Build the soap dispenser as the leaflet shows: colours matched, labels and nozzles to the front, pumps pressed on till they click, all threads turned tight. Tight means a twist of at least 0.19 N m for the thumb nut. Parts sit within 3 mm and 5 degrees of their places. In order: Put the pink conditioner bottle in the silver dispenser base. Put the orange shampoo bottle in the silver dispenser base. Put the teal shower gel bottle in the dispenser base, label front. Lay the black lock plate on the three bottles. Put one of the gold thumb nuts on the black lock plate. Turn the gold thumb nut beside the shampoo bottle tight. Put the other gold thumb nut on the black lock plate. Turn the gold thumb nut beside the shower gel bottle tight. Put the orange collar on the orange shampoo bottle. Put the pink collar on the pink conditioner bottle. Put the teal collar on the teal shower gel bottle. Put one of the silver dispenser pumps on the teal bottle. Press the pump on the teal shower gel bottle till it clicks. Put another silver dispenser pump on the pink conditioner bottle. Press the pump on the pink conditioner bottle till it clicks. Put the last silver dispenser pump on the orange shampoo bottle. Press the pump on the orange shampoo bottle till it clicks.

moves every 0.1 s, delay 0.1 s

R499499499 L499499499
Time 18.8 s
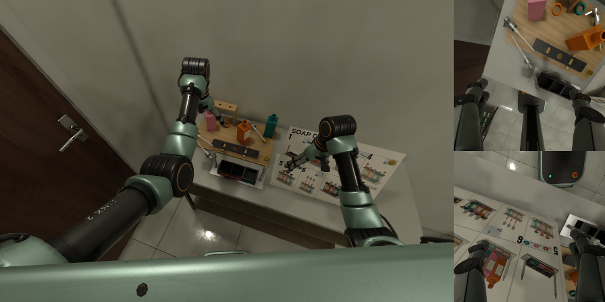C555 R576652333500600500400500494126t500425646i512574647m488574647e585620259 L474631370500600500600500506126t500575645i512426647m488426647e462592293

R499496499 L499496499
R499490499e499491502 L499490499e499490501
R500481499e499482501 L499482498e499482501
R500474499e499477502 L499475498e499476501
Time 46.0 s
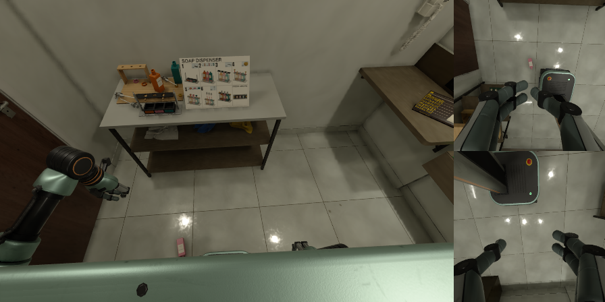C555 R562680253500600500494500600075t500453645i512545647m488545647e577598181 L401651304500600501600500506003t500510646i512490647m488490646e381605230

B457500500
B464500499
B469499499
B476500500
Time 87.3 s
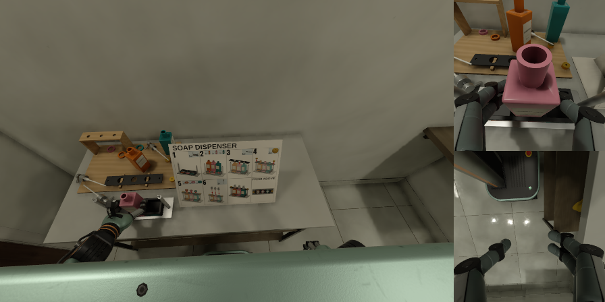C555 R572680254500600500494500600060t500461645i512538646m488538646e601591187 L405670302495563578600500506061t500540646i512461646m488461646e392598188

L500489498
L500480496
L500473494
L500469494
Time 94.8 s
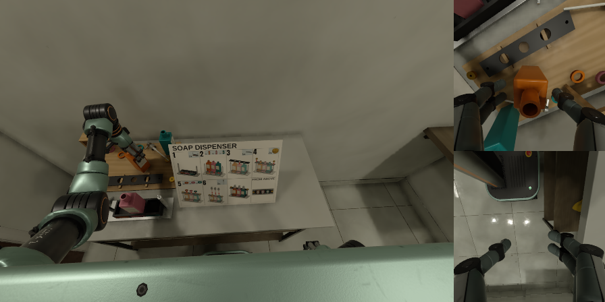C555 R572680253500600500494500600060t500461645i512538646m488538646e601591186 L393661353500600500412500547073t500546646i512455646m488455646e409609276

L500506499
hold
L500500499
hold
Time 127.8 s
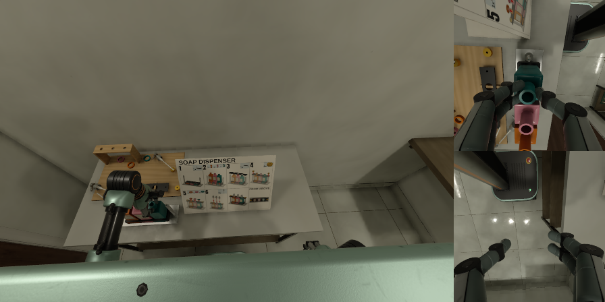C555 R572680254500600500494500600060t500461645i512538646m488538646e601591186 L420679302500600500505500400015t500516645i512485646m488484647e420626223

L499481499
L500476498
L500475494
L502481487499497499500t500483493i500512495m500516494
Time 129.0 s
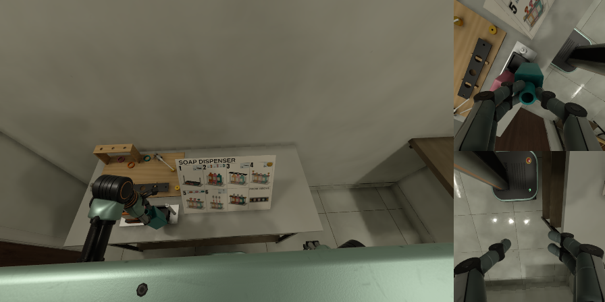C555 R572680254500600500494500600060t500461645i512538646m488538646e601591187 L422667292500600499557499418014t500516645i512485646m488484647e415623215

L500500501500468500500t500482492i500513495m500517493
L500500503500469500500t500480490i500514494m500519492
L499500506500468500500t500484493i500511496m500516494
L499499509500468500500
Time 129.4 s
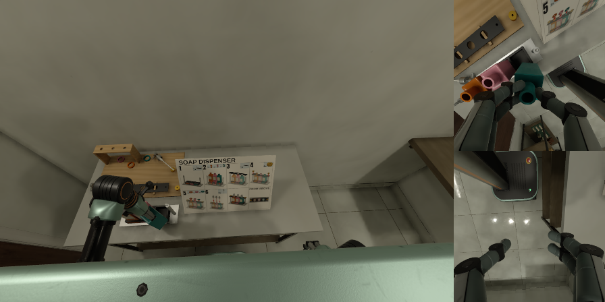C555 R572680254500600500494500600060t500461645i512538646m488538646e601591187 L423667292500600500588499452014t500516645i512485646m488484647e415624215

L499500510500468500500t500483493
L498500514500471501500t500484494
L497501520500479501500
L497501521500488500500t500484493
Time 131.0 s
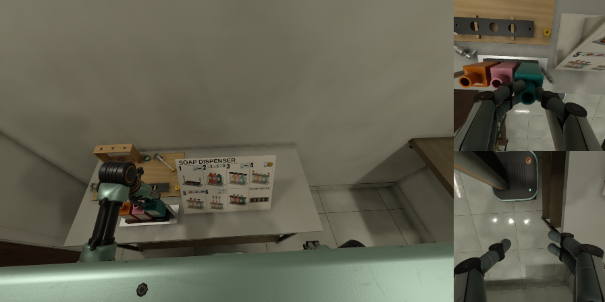C555 R572680254500600500494500600060t500461645i512538646m488538646e601591186 L421668303500600499600500506014t500516645i512485646m488484647e418626227

L499504500499497501500
hold
hold
hold
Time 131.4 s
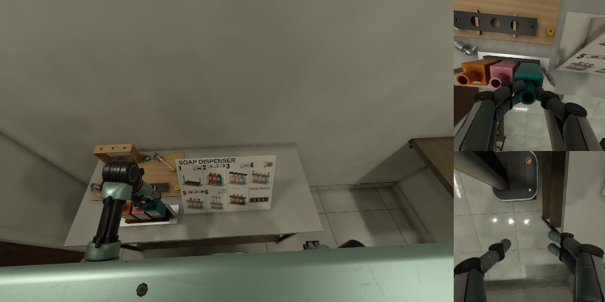C555 R572680254500600500494500600060t500461645i512538646m488538646e601591186 L421670304499600497600502510014t500516645i512485646m488484647e420627227

L500500500
L500501500
L500502500500500499500
L500504499
L500505499
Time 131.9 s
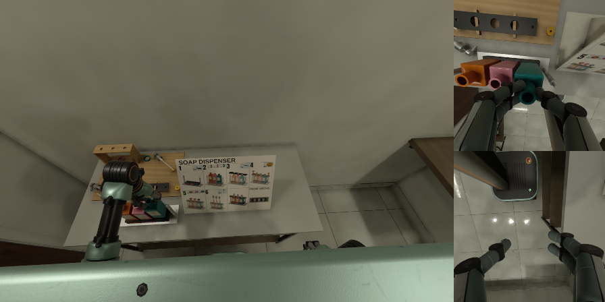C555 R572680254500600500494500600060t500461645i512538646m488538646e601591186 L421670304499600497600501510014t500516645i512485646m488484647e420627228

L500505499
L500504499
L500505499
L500505500
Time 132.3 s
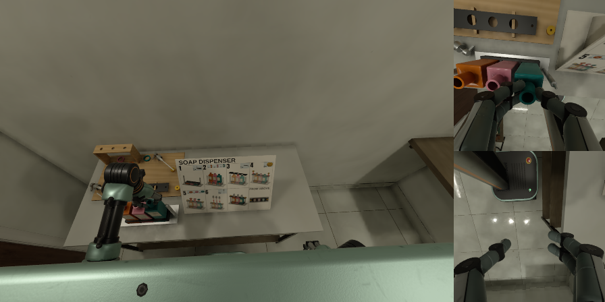C555 R572680254500600500494500600060t500461645i512538646m488538646e601591186 L421673304499600497600501510014t500516645i512485646m488484647e420627227

L500505500
L500505500
L500505499
L500505499
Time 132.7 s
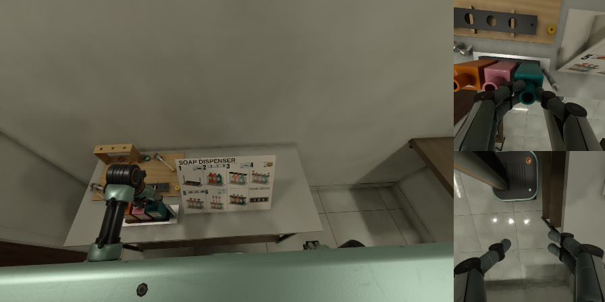C555 R572680254500600500494500600060t500461645i512538646m488538646e601591186 L421675304499600497600501510014t500516645i512485646m488484647e421627227

L500505499
L500505499
L500505499
L499505500
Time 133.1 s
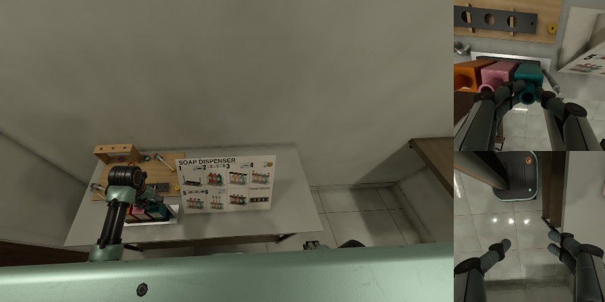C555 R572680254500600500494500600060t500461645i512538646m488538646e601591186 L421677303499600497600501510014t500516645i512485646m488484647e421627226

L499505500
L500503500
L500501499
L500499499t500481491i500514494m500519492
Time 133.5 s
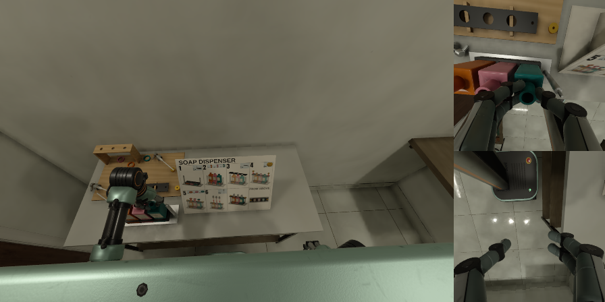C555 R572680254500600500494500600060t500461645i512538646m488538646e601591186 L421679304499600497600501510014t500516645i512485646m488484647e422627226

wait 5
Lt500489496i500508497m500510496
Lt500499500i500501500m500501500
Lt500501500i500499500m500499500
Lt500502500i500498500m500498500
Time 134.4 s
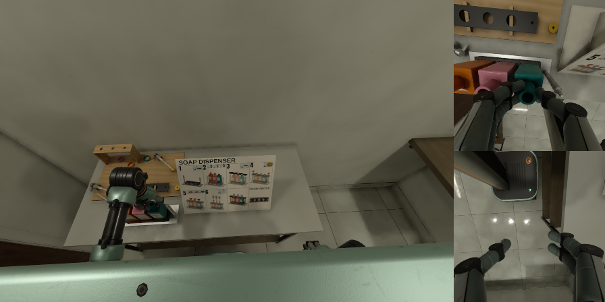C555 R572680254500600500494500600060t500461645i512538646m488538646e601591186 L421679304499600497600501510017t500518646i512484646m488482648e422627226

Lt500503500i500497500m500497500
Lt500505500i500494500m500494500
Lt500505499i500493500m500495499
Li500495500m500497499
Lt500502500i500498500m500500499
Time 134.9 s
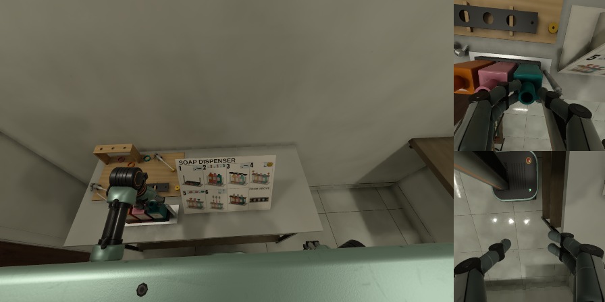C555 R572680254500600500494500600060t500461645i512538646m488538646e601591186 L421679304499600497600501510028t500523645i512478646m488477647e422627226

hold
L500496500t500504500i500497500m500497500
L500486500t500503500
L500478500
L500475500
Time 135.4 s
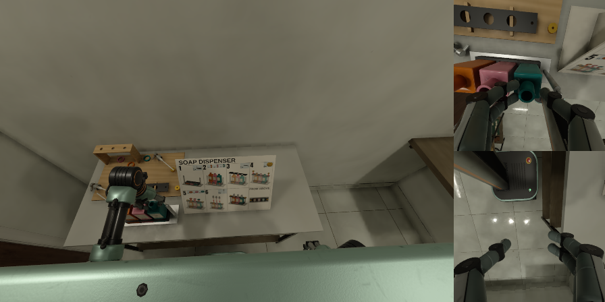C555 R572680254500600500494500600060t500461645i512538646m488538646e601591186 L421677304499600497600501510034t500526645i512475646m488475647e421627226

L500479499
hold
hold
hold
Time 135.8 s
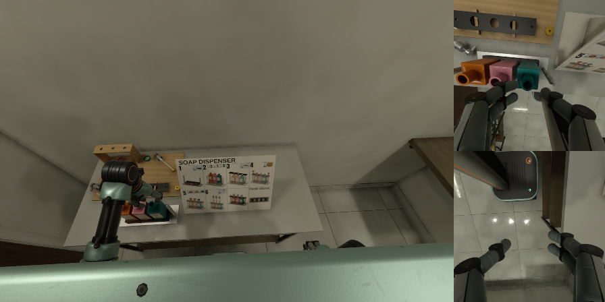C555 R572680254500600500494500600060t500461645i512538646m488538646e601591186 L421669303499600497600501510035t500527645i512474646m488474647e419626227

L500499500
hold
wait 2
L496500503500504500500t500508500i500492500m500492500
L492499507500510500500t500513500i500487500m500487500
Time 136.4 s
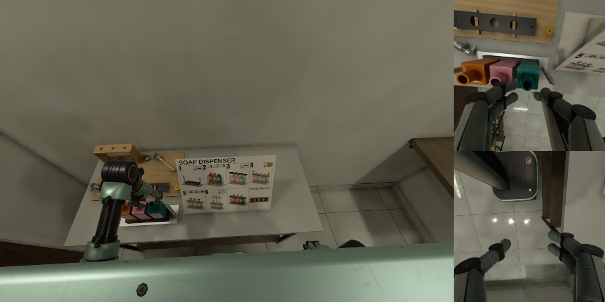C555 R572680254500600500494500600060t500461645i512538646m488538646e601591186 L421669304499600497600501509036t500527645i512474646m488474647e419626228

L486499513500519500500t500512500
L481499517500528499500
L476499521501533499500
L474500523501535499500
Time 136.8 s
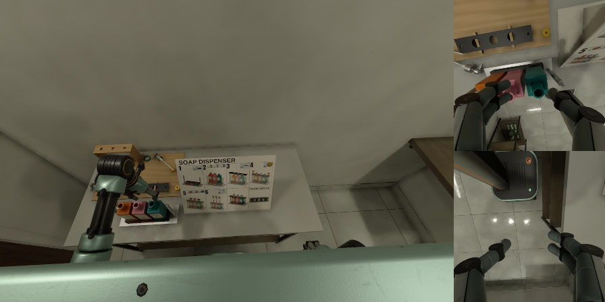C555 R572680254500600500494500600060t500461645i512538646m488538646e601591186 L415669309499600497598500479060t500539645i512462646m488462647e414625232

L474502523501536499500
L474505524501537499500
L474511523501536500500
L474519523501536500500
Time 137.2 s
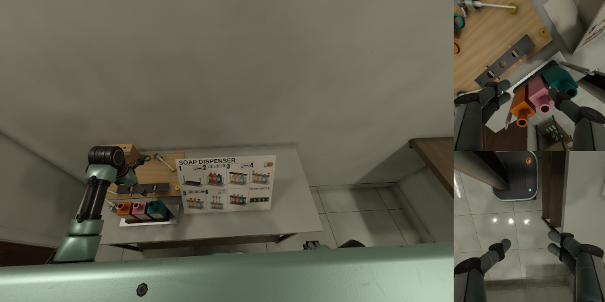C555 R572680254500600500494500600060t500461645i512538646m488538646e601591186 L404671319500600499575499434061t500540645i512461646m488461647e407622240

L475529522501535500500
L475537522502535500500
L476543522502534500500
L479543519502530500500
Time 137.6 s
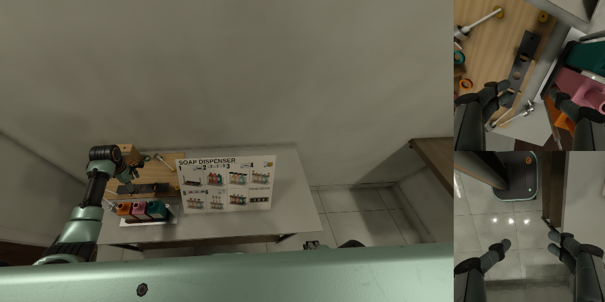C555 R572680254500600500494500600060t500461645i512538646m488538646e601591186 L394683328500600500535500406061t500540645i512461646m488461647e406620249

L484540515501523500500
L490535509501515501500
L496524504501508501500
L499515500
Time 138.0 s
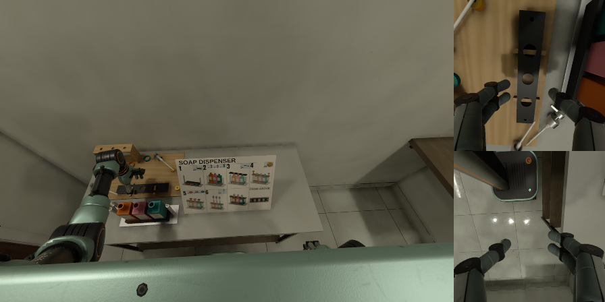C555 R572680253500600500494500600060t500461645i512538646m488538646e601591186 L388699334500600500507500400061t500540645i512461646m488461647e408617260

L501506499
hold
L500499499
hold
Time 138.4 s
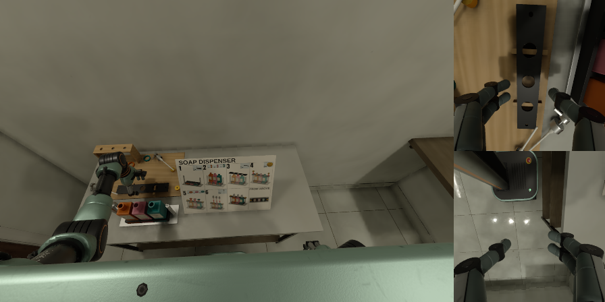C555 R572680254500600500494500600060t500461645i512538646m488538646e601591186 L388702334500600501505501400061t500540645i512461646m488461647e409617262

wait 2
L501502500
L502505500
L503511500
L502515500501499500500
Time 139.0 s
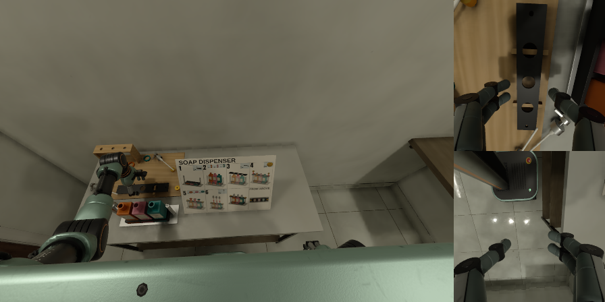C555 R572680254500600500494500600060t500461645i512538646m488538646e601591186 L388703334500600501505501400061t500540645i512461646m488461647e410617262

L501516500
L500514500
L500510500
L501507499
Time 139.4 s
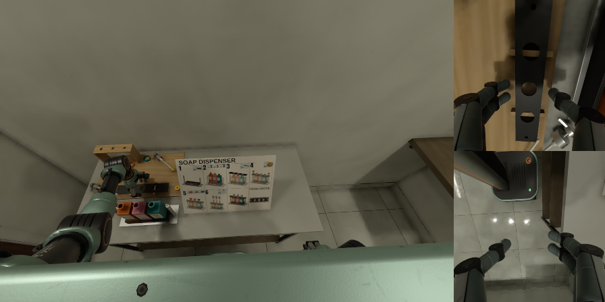C555 R572680254500600500494500600060t500461645i512538646m488538646e601591186 L388710335500600502506502400061t500540645i512461646m488461647e411616266

hold
hold
hold
Lt500495500i500505500m500505500
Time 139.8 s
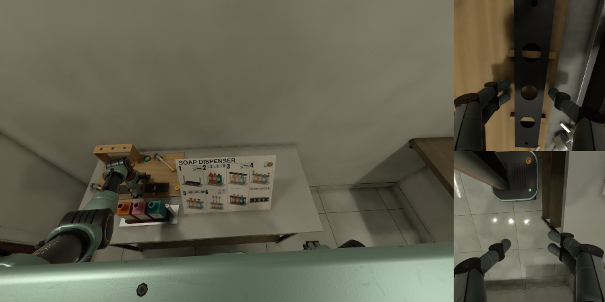C555 R572680253500600500494500600060t500461645i512538646m488538646e601591186 L388712335500600502506502400061t500540645i512461646m488461647e412615268

hold
Lt500495500m500505500
Lt500495500i500505500m500505500
Lt500495500i500505500m500505500
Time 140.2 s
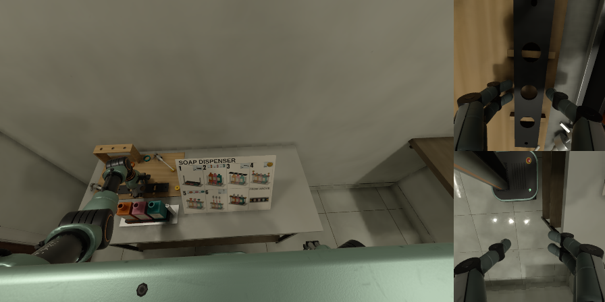C555 R572680254500600500494500600060t500461645i512538646m488538646e601591186 L388712335500600502506502400052t500535645i512466646m488466647e412615268

Lt500495500i500505500m500505500
Lt500495500i500505500m500505500
Li500502500m500503500
Lt500489497i500507498m500508498
Lt500482495i500513497m500514497
Lt500480494i500515497m500515496
Lt500480494i500516497m500517496
hold
Lt500480494i500516496
hold
